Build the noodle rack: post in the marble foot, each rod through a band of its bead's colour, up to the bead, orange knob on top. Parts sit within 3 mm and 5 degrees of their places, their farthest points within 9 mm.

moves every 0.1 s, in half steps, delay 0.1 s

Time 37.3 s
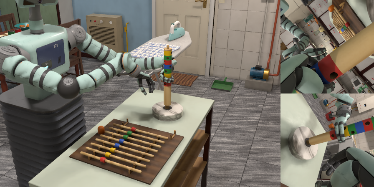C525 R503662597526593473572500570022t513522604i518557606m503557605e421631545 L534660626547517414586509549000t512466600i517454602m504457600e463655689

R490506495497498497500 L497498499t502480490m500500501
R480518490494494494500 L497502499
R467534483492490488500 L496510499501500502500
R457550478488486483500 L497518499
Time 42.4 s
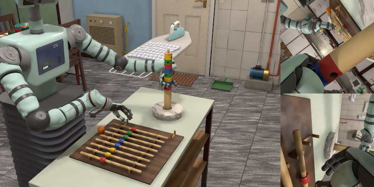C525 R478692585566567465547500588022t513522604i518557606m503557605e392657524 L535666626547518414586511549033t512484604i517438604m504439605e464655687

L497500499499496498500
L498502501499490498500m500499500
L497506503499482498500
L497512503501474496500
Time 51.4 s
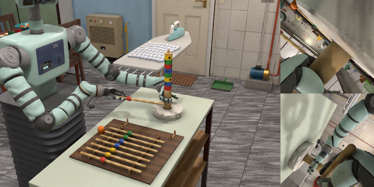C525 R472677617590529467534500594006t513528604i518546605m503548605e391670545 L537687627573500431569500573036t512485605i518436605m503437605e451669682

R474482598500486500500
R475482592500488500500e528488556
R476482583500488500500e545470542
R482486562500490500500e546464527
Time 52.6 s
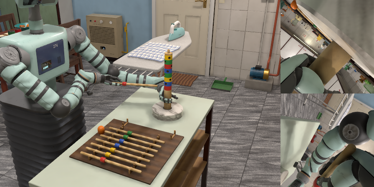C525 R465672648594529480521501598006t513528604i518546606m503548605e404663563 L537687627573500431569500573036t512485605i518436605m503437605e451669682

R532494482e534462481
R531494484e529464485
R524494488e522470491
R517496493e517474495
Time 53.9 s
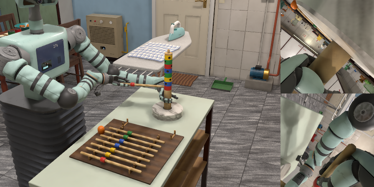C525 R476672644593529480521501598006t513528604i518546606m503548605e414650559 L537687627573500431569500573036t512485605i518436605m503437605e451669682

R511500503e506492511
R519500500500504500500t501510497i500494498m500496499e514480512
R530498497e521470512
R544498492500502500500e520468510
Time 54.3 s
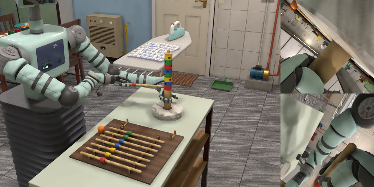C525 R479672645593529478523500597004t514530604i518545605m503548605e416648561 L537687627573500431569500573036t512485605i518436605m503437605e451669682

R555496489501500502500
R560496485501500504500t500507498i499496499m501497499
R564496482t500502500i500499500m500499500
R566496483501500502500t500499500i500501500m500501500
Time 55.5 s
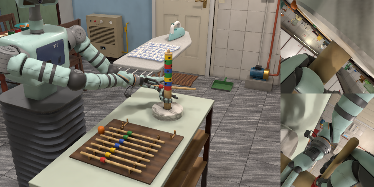C525 R518672636592531478523500597011t514527604i518549606m503552606e422634574 L537687627573500431569500573036t512485605i518436605m503437605e451669682

hold
R497496499
Rt500501499
R497496499t500502499m500499499
Rt500501499i500501500m500500499
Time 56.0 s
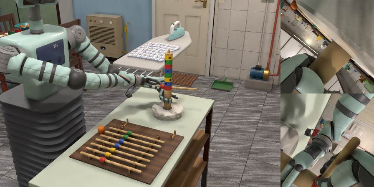C525 R518672636592531478523500597010t514527604i518549606m503552606e422634575 L537687627573500431569500573036t512485605i518436605m503437605e451669682

Rt500496500i500508500m500506499
R494494500t499494500
R482488502t499494500m501505500e505490488
R468484504t499497500m501501500
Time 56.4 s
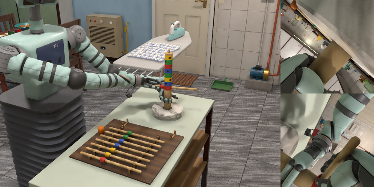C525 R518672636592531478523500597017t514525604i518554606m503556605e422634575 L537687627573500431569500573036t512485605i518436605m503437605e451669682

R449478504
R431472501i499500500
R414468494
R403470485
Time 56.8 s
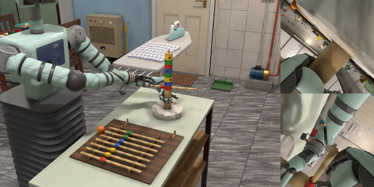C525 R506667637592531478523500597022t513522604i518556606m504557605e423633561 L537687627573500431569500573036t512485605i518436605m503437605e451669682

R405478471501502502500e488510435
R416490459502504506500e484512436
R439512440503506510500e478518436
R462530420504510513500e472518431
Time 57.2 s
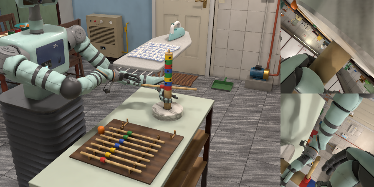C525 R489664631591533477524500597022t513522604i517556606m504557605e420635550 L537687627573500431569500573036t512485605i518436605m503437605e451669682

R476540409507512517500e468516431
R479546406508512518500e464512432
R478548404506512519500e460508433
R478548404506514519500e459504435
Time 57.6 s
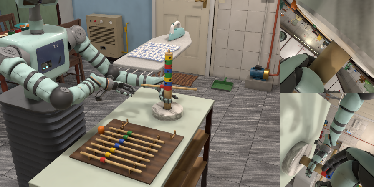C525 R482673613585545472532499595022t513522604i517556606m504557605e413639535 L537687627573500431569500573036t512485605i518436605m503437605e451669682

R478546404508514518500
R476546405508512518500
R477544409506512519500
R478540417505512517500
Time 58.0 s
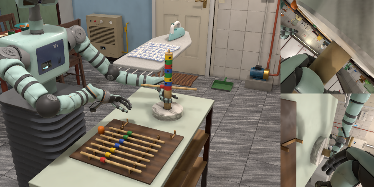C525 R477685591575558468541499591022t513522604i517556606m504557605e403640521 L537687627573500431569500573036t512485605i518436605m503437605e451669682

R482530436504508513500
R487518460502506508500e485488480
R491508480501504504500e495490491
R496500495e499496498
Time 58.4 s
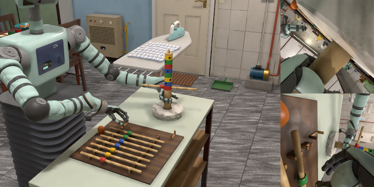C525 R473692577566566465547500588022t513522604i517556606m504557605e397638513 L537687627573500431569500573036t512485605i518436605m503437605e451669682

Re503498501
hold
R498498501
R500504500
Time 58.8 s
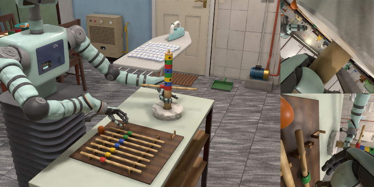C525 R473693576565567465547500588022t513522604i517556606m504557605e396638513 L537687627573500431569500573036t512485605i518436605m503437605e451669682

R500514500
R499526498
R499536498
R500536500
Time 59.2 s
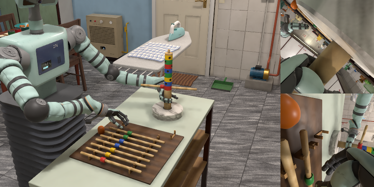C525 R474697576565567465547500588022t513522604i517556606m504557605e396640514 L537687627573500431569500573036t512485605i518436605m503437605e451669682

R499532498t500501501i500496500m500498501
R499520498t500504501i500494500m500496501
R497510499i500493499m500495500
R498502501t500506500i500493500m500494500
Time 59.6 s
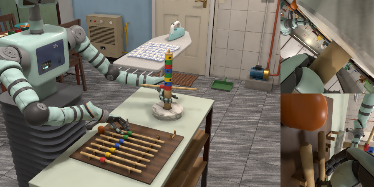C525 R474704576565567465547500588019t513523605i517553606m504556606e395645516 L537687627573500431569500573036t512485605i518436605m503437605e451669682

Rt500506500m500494500
Rt500506500i500500499m500494500
Rt500506499i500501499m500494499
Rt500503499i500495499m500498499
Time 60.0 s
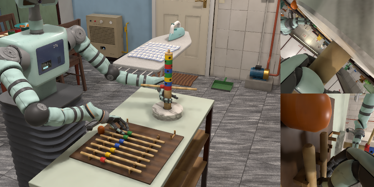C525 R474705576566567465547500588008t513529605i518549606m504549606e395646516 L537687627573500431569500573036t512485605i518436605m503437605e451669682

Rt500505498i500492499
R497492499498500494500 L497496499500494500500
R497486499494500489500i500494498 L498496501500488500500
R496480499490500482500m500498499 L499496503500480500500
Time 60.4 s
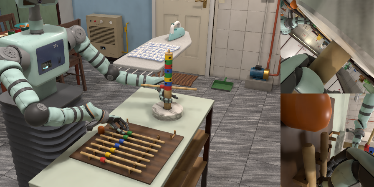C525 R474704576567566464547500588006t513529605i518548606m503549606e394646516 L538687627574500433567500574036t512485605i518437605m503437605e451670682

R494474502488500475500i499497499 L499496504500472500500
R494462502485500471500 L500496506499466498500
R494450502485500471500 L500496506499464498500
R496440501487498473500 L500496506500464500500
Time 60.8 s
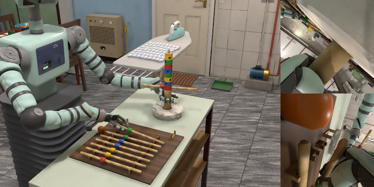C525 R474697576578548459547500588006t513529605i517546606m503549606e389651516 L539687629587500451549500587036t512485605i518437605m503437605e439677681

R498430507488496476500e501488491 L499498504500464500500
R495430525490490482500e515478493 L497498505500462500500
R495432544494484487500e522474497 L498498507500462500500
R491436564498476492500e532468502 L498496507499464498500e468512485
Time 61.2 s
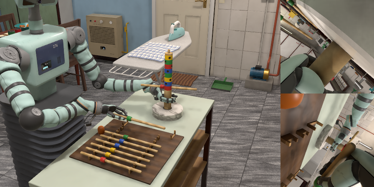C525 R474684579585533459543500590005t513529605i517546606m503549606e390649515 L539687631597501474526500597036t512485605i518437605m503437605e432681678

R487442578499468498500 L498496507499466498500e474508496
R485444585500464500500 L498498507500466500500e478506496
R481444586500464500500 L498496507500468500500e483506493
R477442585500464500500i500497499m500497499 L497496505500476500500
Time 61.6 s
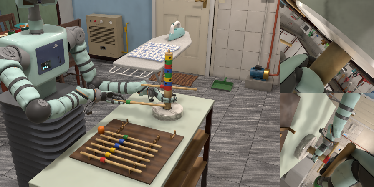C525 R472671595593530478523500597005t513529605i517546606m503549606e398640516 L539687633600500500500500600036t512485605i518437605m503437605e426683676

R473444582500464500500t501505499 L497496503500486500500e491502484
R472446578501466502500 L498496501500492500500
R472450570501468502500
R477460553500474500500
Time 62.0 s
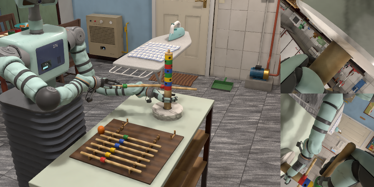C525 R467659614595530503496501600005t513529605i518546606m503548606e408629521 L539687634599501513487500599036t512485605i518437605m503437605e423684673

R485472532500484500500
R492486515
R497494503502498499500
hold
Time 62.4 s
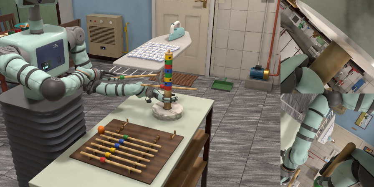C525 R463654623594531516483501599005t513529605i518546606m503548606e412623523 L539687634599501513487500599036t512485605i518437605m503437605e423684672

hold
hold
Re489534497
Re474572498
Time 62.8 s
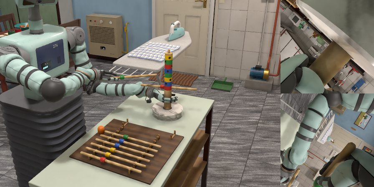C525 R464653623594531516483500599005t513529605i518546606m503548606e412623523 L539687634599501513487500599036t512485605i518437605m503437605e423684672

Rt499505498i500498499e465590503
R496496499499500498500e461592510
Re458594520
Re455594529
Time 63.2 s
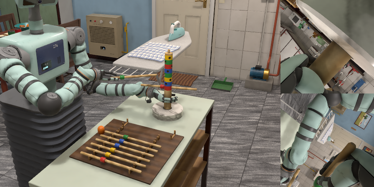C525 R463653623594531516483500599005t513530604i518546605m503548606e405640524 L539687634599501513487500599036t512485605i518437605m503437605e423684672

R498498501e452592540
Re449590552
Re461564544
hold
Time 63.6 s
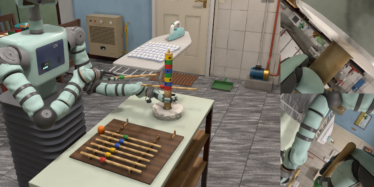C525 R463653623594531516483500599005t513530604i518546605m503548606e395660532 L539687634599501513487500599036t512485605i518437605m503437605e423684672

hold
R508498498 L497496499
R516498499
R527498500
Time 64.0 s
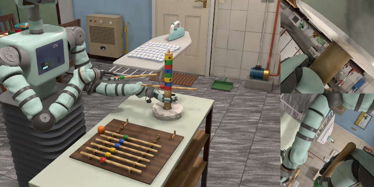C525 R464654623594530516483500599005t513530604i518546605m503548606e393663535 L539687634599501513487500599036t512485605i518437605m503437605e423684672

R534498502
R532498502
R526496502
R518496503
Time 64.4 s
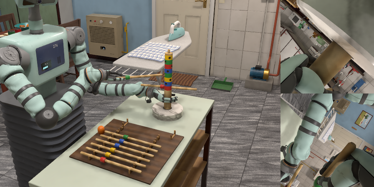C525 R471654623594530516483500599005t513530604i518546605m503548606e398660535 L539687634599501513487500599036t512485605i518437605m503437605e423684672

R513498502
R507498502
R504496501e501500504
Re501502502
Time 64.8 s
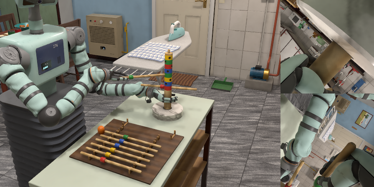C525 R475654624594530516483500599005t513530604i518546605m503548606e400658536 L539687634599501513487500599036t512485605i518437605m503437605e423684672

hold
hold
hold
R500498500t500507498i500496499m501497498
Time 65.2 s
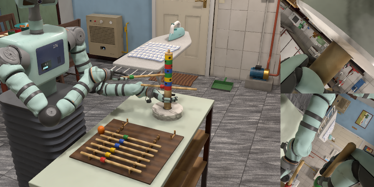C525 R476654624594530516483500599005t513530604i518546605m503548606e400658536 L539687634599501513487500599036t512485605i518437605m503437605e423684672

R503498503t500511497i499493498m501495498
R512496505500502500500t501515495i499491497m500494497
R521496506m500494497
R536496508501502502500t500510497i500495498m500495498
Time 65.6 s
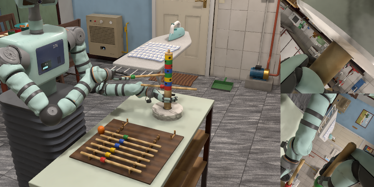C525 R479654625594531515484500599003t513531604i518544605m503548605e402657538 L539687634599501513487500599036t512485605i518437605m503437605e423684672

R549498510499502504500
R556498510t500511496
R559498509499500503500t500509497
R564496509t500503499i500499499m500498499
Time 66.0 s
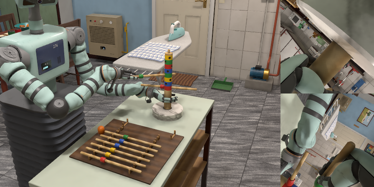C525 R490654627593533514485500599003t513531604i518544605m503548605e408652541 L539687634599501513487500599036t512485605i518437605m503437605e423684672

R566498511501500502500t500499500i500501500m500501500
R567498512t500498500i500501500e542444533
R566498511t500498500i500502500m500502500e541436537
R560498510500498500500t500498500i500503500m500502500e539430538
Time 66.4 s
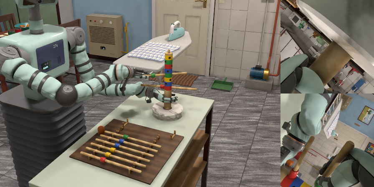C525 R505655629593534515484500599006t513529604i518546605m503550606e417640547 L539687634599501513487500599036t512485605i518437605m503437605e423684672

R552498507t500497500i500503500m500503500e534434540
R540496502500502500500t500498500e520460538
R526494502t500499500e510486532
R513496502t500501500i500502500e503502522
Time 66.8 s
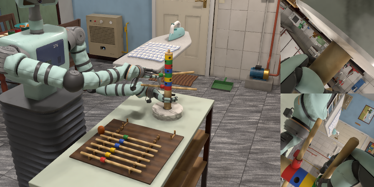C525 R516655631593534515484500599012t513526604i518549605m503553606e424628555 L539687634599501513487500599036t512485605i518437605m503437605e423684672

R504496501m500499500e498510515
R500496500e499508509
hold
hold
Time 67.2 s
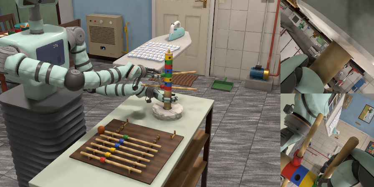C525 R518655631593534515484500599012t513527605i518550605m503553606e424628558 L539687634599501513487500599036t512485605i518437605m503437605e423684672

hold
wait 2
R495496497m500499499
R493494498
hold
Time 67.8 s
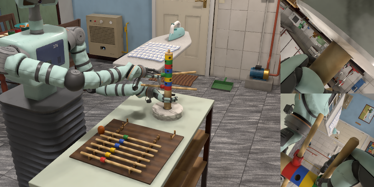C525 R518655631593534515484500599012t513527605i518550605m503552605e424628558 L539687634599501513487500599036t512485605i518437605m503437605e423684672

R496496499
hold
Rm500501500
Rt500495500i500506500m500506501 L498496501
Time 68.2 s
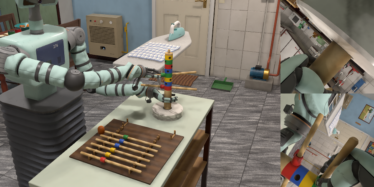C525 R518655631593534515484500599011t513527605i518550605m503552605e424628558 L539687634599501513487500599036t512485605i518437605m503437605e423684672

R494496500m500505500 L501496502e512496524
R487490498i499505500 L503496501501500497500t500494500i500505500m500505500e516494531
R476484497499500498500e504464474 L501498502e514494525
R461484496e498476461 L501498502i500505500m500505500e512496517
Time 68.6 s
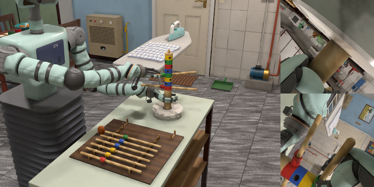C525 R517654631593534515484500599021t513522605i518556605m503557605e425627557 L540687635599500513487500599031t512483605i518439605m503439605e424684675

R445482492501498502500e485524452 Lt500495500i500499500m500505500e507498508
R436478491501500502500e472558452 Lt500495500i500499500m500505500
R424476486e464566453 L497494499t500495500m500505500
R410478480500502500500 Lt500495500m500505500
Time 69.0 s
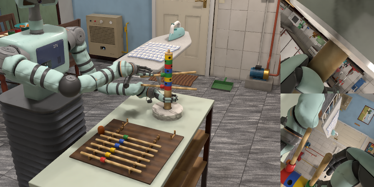C525 R503650629593534515484500599022t513522604i517556605m503557605e419634544 L540688635599500513487500599021t513476605i518440605m503446605e425683677

R413480464501508504500 Lt500495500m500505500
R426486446502514508500 Lt500495500m500505500
R445500427502520512500 Lt500495500m500505500
R462512413503526516500 Lt500495500m500505500
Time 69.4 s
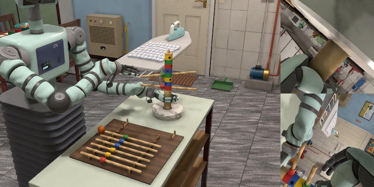C525 R488648617592539506494499600022t513522604i517556605m503557605e409645534 L540687635599500513487500599013t513471605i518439605m503452605e425683677

R471526408504530518500 Lt500500499m500505500
R471540408502530520500 Lt500499500i500501500m500501500
R468554413502528518500e442540470 Lt501486495i500510498m500503498
R468562420501526516500e438544476 Lt503473487i499518494m501507495
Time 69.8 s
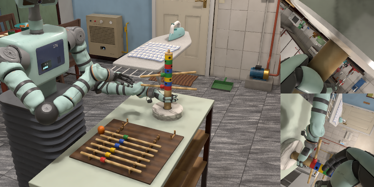C525 R482655599586550489514497599022t513522604i517556605m503557605e401650527 L540687635599500513487500599010t513470605i518440605m503455605e425683677

R468570426503524516500 L497494499499506498500t505465479i499523491m501511493
R469574430502524514500 L497496497500512500500t504473483i499517493m501510494
R471578434500522513500 L497498497501520502500t503477486i500512496e525484547
R470580438500520513500 L496498495501528502500t503478487
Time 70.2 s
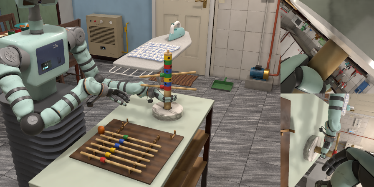C525 R476671583577559476532498595022t513522604i517556605m503557605e387659522 L540688634600500507493500600000t514458600i517451602m503461601e428682683

R470580444502518512500 L496496493500534500500i500512496m501503499
R474576450502518512500 L497496490499538498500
R480558462501514508500 L497496490499538498500
R486538475501508504500 L496496493500538500500
